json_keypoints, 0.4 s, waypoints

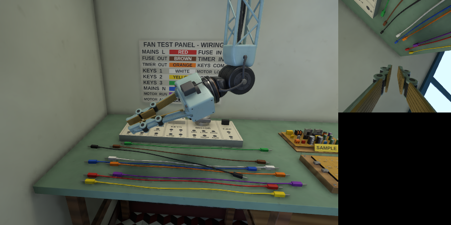R 506 -505 176, 89 21 -40, -39 79 -47, 20. Base. Camera 361 2 416, 8 -93 -36, -100 -8 1
{"arm": {"points": [398.4, -530.5, 223.1, 513.5, -521.0, 184.9, 497.9, -489.6, 166.4]}, "base": [0.0, 0.0, 0.000]}

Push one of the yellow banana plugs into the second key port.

{"arm": {"points": [435.4, -452.3, 178.4, 546.5, -462.9, 130.2, 540.6, -424.2, 124.2]}, "base": [-0.2, 0.0, 0.000]}
